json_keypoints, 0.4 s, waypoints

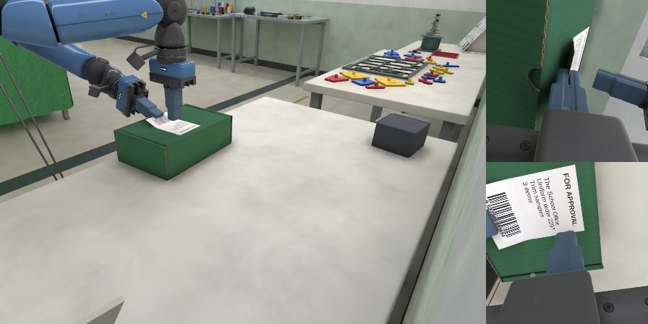R 487 -73 130, 0 1 -100, 74 -67 -1, 0. L 439 11 97, 70 -63 -34, 25 -23 94, 0. Base. Camera 509 -842 408, 16 87 -47, 99 -16 4
{"right": {"points": [487.8, -73.6, 249.9, 480.0, -66.2, 129.9, 494.8, -79.6, 129.8]}, "left": {"points": [355.7, 87.2, 137.5, 441.8, 9.0, 106.3, 436.7, 13.7, 87.2]}, "base": [0.0, 0.0, 0.000]}

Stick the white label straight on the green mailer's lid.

{"right": {"points": [507.2, -47.5, 213.6, 499.6, -41.2, 93.6, 514.5, -54.6, 93.6]}, "left": {"points": [356.1, 88.3, 137.5, 442.2, 10.1, 106.1, 437.1, 14.8, 87.2]}}
